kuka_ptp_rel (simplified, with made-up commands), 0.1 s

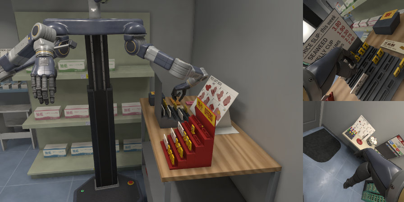R joints 44 80 -60 101 56 -96 44, 532 -191 415, 0 0 -100, 100 0 0, 96, tips 15 -12 123, 21 106 124, 4 106 125, -13 107 122, -28 104 102. L joints 46 70 104 75 -116 -92 116, 19 505 154, -7 -15 -99, 55 82 -16, 12, tips 15 -33 124, 24 -61 125, 6 -60 125, -9 -40 66, -21 -39 60. Torso joints 707. Base. Camera 1415 -47 700, -91 24 -35, 25 97 1

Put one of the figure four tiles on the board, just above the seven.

R: PTP_REL {A1 0.04, A2 -0.15, A3 -0.12, A4 0.04, A5 -0.12, A6 0.11, A7 -0.01}
L: PTP_REL {A1 5.46, A2 -0.45, A3 -0.26, A4 -3.83, A5 0.80, A6 -1.41, A7 3.53}
L: GRIP(12.3)
SET_torso({t1 1.0})
